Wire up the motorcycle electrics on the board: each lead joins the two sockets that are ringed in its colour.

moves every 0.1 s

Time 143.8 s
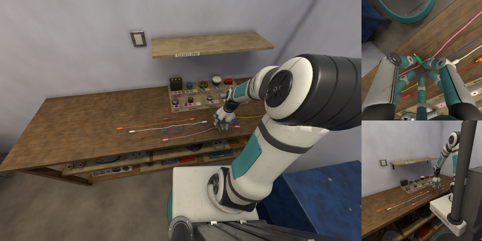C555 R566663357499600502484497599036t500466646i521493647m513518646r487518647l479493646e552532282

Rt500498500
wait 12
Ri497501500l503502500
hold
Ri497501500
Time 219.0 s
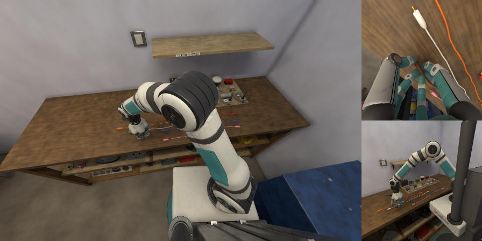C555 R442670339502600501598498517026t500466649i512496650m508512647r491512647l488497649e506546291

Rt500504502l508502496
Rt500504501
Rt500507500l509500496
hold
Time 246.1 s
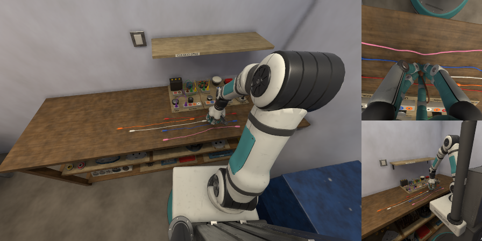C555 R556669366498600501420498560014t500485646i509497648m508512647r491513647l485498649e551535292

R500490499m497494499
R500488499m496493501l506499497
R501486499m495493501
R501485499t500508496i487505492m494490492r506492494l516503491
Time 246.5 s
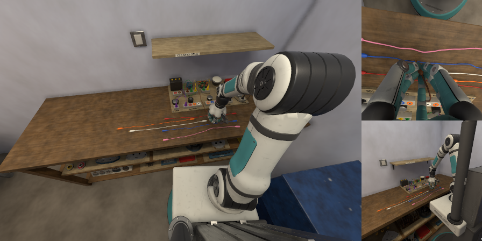C555 R556664366498600501420498560012t500484647i510496648m506508651r491512647l486497649e550534289

R501486500t500514492i478508485m488483483r512484488l525506485
R500491500t500519488i472510478m485478475r515479483l531508478
Rm486478479r513482485l531508478
R501499499t500517490m486479480r513482485
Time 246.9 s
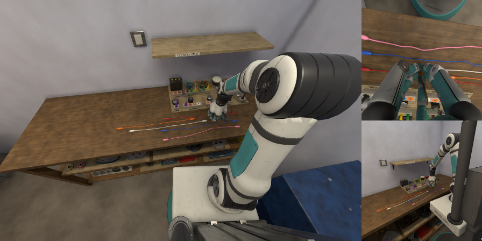C555 R556661366498600501420498560006t500486646i508497647m504507647r494509644l487499648e550533287

Rt500512493i480507486m490484487r509487491l524505485
Rm490485487
R500497499t500511494i481507487m490485488r508488492l522504486
R499487500501501501500t500510495i482506489m491486489r507489493l521504488
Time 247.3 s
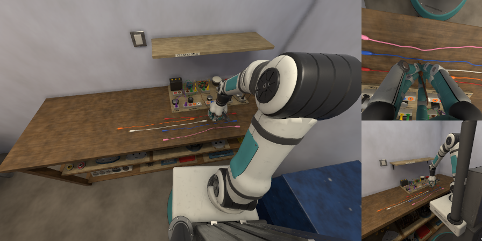C555 R556660366498600501420498560006t500486646i509497647m505508647r494509645l487499648e550533287

R497476502502502501500t500509495i483506489m491487490r506490493l520503488
R485473509504505503500i484506490m492488490r506490494l519503489
R472476518506508504500t500508495m492488491r506491494
R464483523508511505500
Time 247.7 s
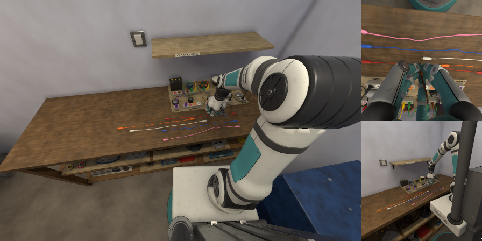C555 R549650370495600507425492565007t500486646i509497648m505508647r494509645l487499648e549531281

R461488525510513507500t500508496i484506491l518503490
R462492524511514508500i484506490l519503489
R464493523511514507500t500510495i482506489m491486490r507489493l521504488
R465493522511514507500t500511494i481507487m490485488r508488492l522504487
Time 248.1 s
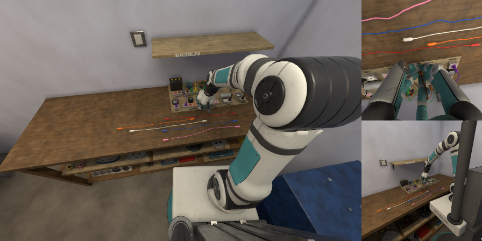C555 R533646381489597523441475576007t500486646i509497648m505508647r494509645l487499648e546531281

R465493522511514507500i480507487r508488491l523504486
R465494523511514507500
R465494524512513508500
R466496529512513508500
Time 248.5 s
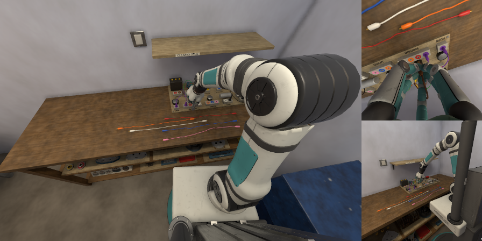C555 R517644392486590541461457581006t500486646i509496648m505508647r494509645l487499648e543532283

R468499534511513507500
R473504540509512506500
R478507544508510505500
R483509547505506504500
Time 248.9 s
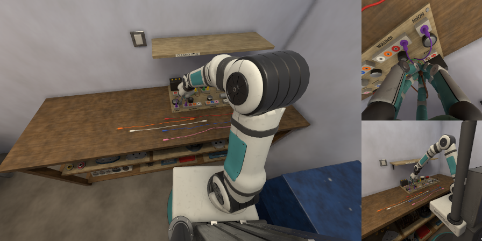C555 R506645407487583554478445580006t500486646i509496648m505508647r494509645l487499648e538536294

R487511548
R491514547498501499500
R494518545493500498500
R497518538490500498500
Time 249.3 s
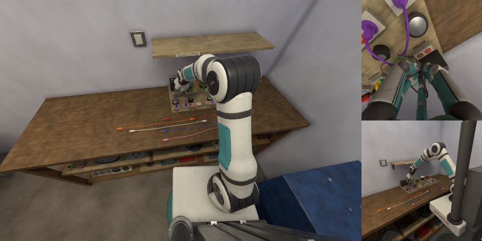C555 R499652430488584552482446582006t500486646i509496648m505508647r494509645l487499648e532548312

R499517531489500498500
R498514523491500498500
R498512516494500499500
R499507508
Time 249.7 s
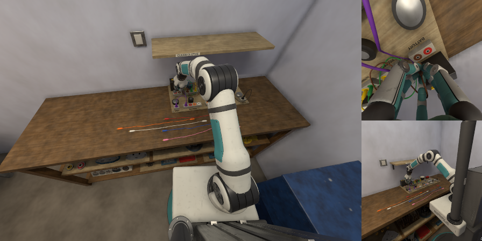C555 R498658439491591541480458589006t500486646i509496648m505508647r494509645l487499648e529560325

R501501502500500500500
hold
hold
hold
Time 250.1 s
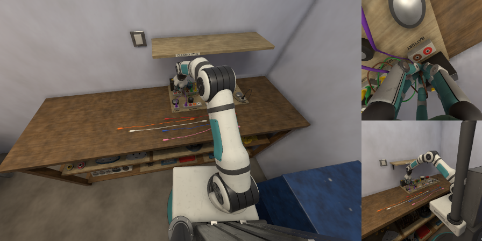C555 R497659441491591540480459589006t500486646i509496648m505508647r494509645l487499648e529561326

R500502499499500499500t500513492i477508484m488483486r510486490l525505484
R500505499497500499500t500516490i473509480m485479482r512482486l530507480
R500506499t500517489i473510479m485478481r512482485l530507478
R501504500498500500500t500514491i476509482m487481484r511484488l527506482
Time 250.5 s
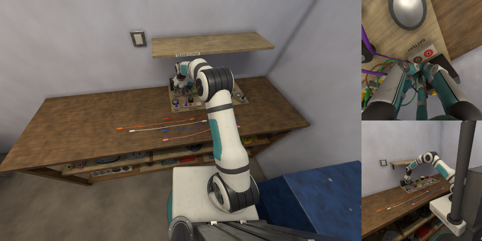C555 R497662441492593537480462590006t500487646i509496648m505507647r494509645l488499648e529563327

R501504501496500500500t500512493i479507486m489484487r508487491l523504485
R502503502493500500500
R502503501r508487491
R501502500
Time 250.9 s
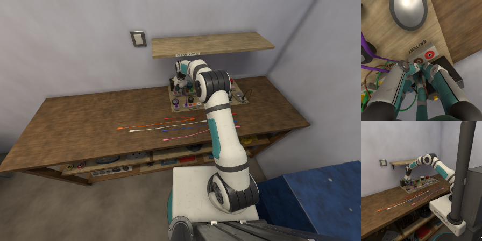C555 R497663442492595531480468593006t500486646i509496648m505507647r494509645l487499648e528567330

R501503499i478508485m488483486r509486490l525505484
R501504499t500514492i476509483m487481484r510484488l527505482
Rt500516490i473509480m486479481r512482485l529506479
Rt500517490i472510479m485478481r513481485l530506479
hold
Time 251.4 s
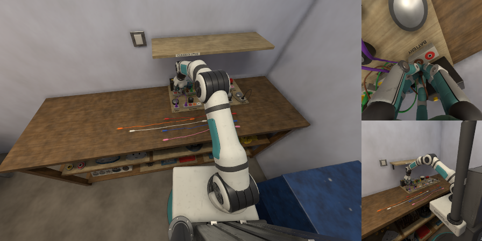C555 R497664442492595531480468593006t500487646i509497648m505507647r495509645l488499648e528568331

hold
R501504499t500523483i464512468m480471470r518474475l539509467
R501506499t500526481i461513463m478469465r519472471l542509463
R501507499r520472470l542509462
R501508500
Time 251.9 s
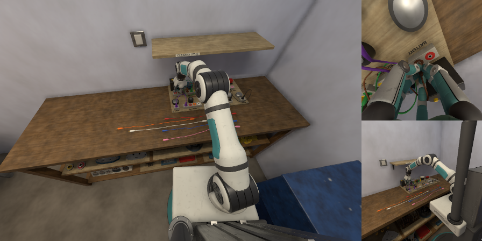C555 R497665442492595531480468593005t500488645i508497647m505507647r495509644l488500648e528568331

R501509500i461513463m478469465
R501511500
R501509501
R501511501
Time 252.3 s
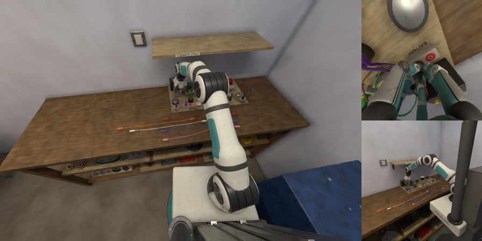C555 R497666443492595531480468593005t500487645i509497647m505507647r495509644l488500648e528569332

hold
hold
R501507500
R501504499
